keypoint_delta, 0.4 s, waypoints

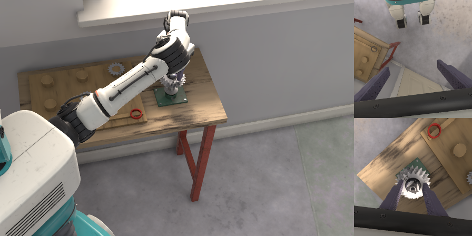R 77 1267 1152, 0 100 0, -85 0 53, 52. L -575 1009 755, 0 100 0, -61 0 -79, 128. Camera 1403, 6 80 60, 100 -7 0

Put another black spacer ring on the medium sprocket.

R499478500501500501501500501 L500500501
